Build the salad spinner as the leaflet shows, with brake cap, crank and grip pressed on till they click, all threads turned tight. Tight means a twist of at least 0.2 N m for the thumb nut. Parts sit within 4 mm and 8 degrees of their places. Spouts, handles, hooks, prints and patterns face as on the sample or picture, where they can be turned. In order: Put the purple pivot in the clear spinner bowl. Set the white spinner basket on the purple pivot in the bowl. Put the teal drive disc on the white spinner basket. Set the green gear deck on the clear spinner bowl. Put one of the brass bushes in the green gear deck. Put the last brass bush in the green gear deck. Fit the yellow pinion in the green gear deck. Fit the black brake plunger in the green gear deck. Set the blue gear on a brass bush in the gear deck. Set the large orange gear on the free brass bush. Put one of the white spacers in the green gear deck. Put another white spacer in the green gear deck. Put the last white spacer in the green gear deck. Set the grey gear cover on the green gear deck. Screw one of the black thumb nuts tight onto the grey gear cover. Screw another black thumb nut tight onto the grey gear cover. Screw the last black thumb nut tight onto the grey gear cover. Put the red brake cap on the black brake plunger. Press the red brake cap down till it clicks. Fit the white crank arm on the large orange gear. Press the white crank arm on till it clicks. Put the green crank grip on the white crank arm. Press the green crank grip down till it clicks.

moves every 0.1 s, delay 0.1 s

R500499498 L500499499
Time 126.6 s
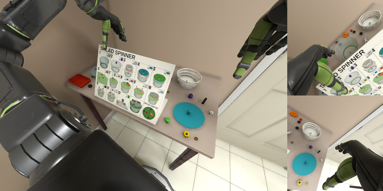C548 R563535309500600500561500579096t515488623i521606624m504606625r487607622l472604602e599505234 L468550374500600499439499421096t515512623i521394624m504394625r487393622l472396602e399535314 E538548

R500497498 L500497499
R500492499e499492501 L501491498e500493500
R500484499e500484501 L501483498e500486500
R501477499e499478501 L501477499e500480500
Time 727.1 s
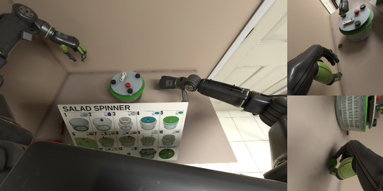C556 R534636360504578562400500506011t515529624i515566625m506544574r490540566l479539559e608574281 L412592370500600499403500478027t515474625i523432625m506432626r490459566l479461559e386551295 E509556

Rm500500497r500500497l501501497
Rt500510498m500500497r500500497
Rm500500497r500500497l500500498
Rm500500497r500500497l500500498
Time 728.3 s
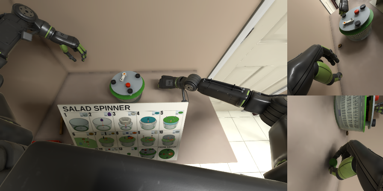C556 R534635359504578562400500506010t515530624i516566625m507545563r490541557l478542551e608574281 L412592370500600499403500478027t515474625i523432625m506432626r490459566l479461559e386551295 E509556

R501473499500501500500r499501499
R501468499498502500500
R500472499494504501500
R500480501490506501500
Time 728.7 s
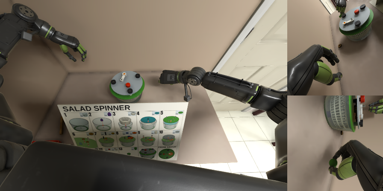C556 R534623360505579561400500508010t515531624i516565625m507545563r490542556l478542551e610570281 L412592370500600499403500478027t515474625i523432625m506432626r490459566l479461559e386551295 E509556

R500489501487507501500
R501495502485508502500
R501497502485509503500
R501497502485509503500
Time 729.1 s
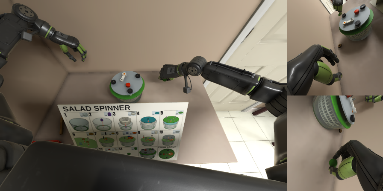C556 R534620360508590543402500519010t515531624i516565625m507545563r489542556l478542551e608565284 L412592370500600499403500478027t515474625i523432625m506432626r490459566l479461559e386551295 E509556

R501497502485509504500e490493510
R501498502485509504500
R501498502486509505500
R501498502486509505500
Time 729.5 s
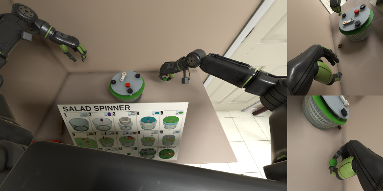C556 R534619360507598520405500533010t515531624i516565625m507545563r489542556l478542551e604563288 L412592370500600499403500478027t515474625i523432625m506432626r490459566l479461559e386551295 E509556

R502499502486509506500
R502499502486509506500
R502499502486509507500
R503499502487509507500
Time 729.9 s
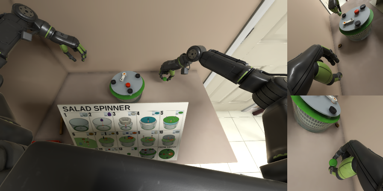C556 R534619361499600499411500545010t515531624i516565625m507545563r489542556l478542551e600564291 L412592370500600499403500478027t515474625i523432625m506432626r490459566l479461559e386551294 E509556

R503499502487509508500
R503500501487509508500
R503500501487509508500t502509498r500501500
R502500501488509509500
